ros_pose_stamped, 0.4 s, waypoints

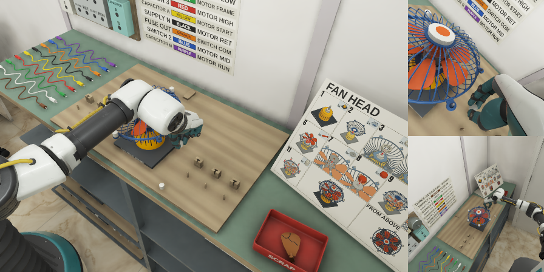R 442 -596 121, -2 3 -100, 100 5 -2, 5, tips 15 37 124, 24 55 125, 6 57 126, -10 42 56, -22 41 51. Base. Camera -34 -890 731, 62 29 -72, 44 -90 1
pose: {position: {x: 0.4425, y: -0.5962, z: 0.1215}, orientation: {x: -0.689, y: -0.724, z: -0.003, w: 0.017}}
gripper: {position: 0.0047}
thumb: {thumb_x: 0.0153, thumb_y: 0.0367, thumb_z: 0.1241}
index: {index_x: 0.0241, index_y: 0.0552, index_z: 0.1254}
middle: {middle_x: 0.0063, middle_y: 0.0574, middle_z: 0.1256}
ring: {ring_x: -0.0104, ring_y: 0.0417, ring_z: 0.0563}
little: {little_x: -0.0218, little_y: 0.0413, little_z: 0.0512}
base: {forward: 0.0000, left: 0.0000, turn_left: 0.000}

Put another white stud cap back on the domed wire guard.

pose: {position: {x: 0.5036, y: -0.5779, z: 0.1789}, orientation: {x: -0.681, y: -0.732, z: -0.003, w: 0.000}}
gripper: {position: 0.0000}
thumb: {thumb_x: 0.0162, thumb_y: 0.0471, thumb_z: 0.1205}
index: {index_x: 0.0230, index_y: 0.0507, index_z: 0.1238}
middle: {middle_x: 0.0057, middle_y: 0.0517, middle_z: 0.1227}
ring: {ring_x: -0.0104, ring_y: 0.0427, ring_z: 0.0558}
little: {little_x: -0.0212, little_y: 0.0406, little_z: 0.0515}
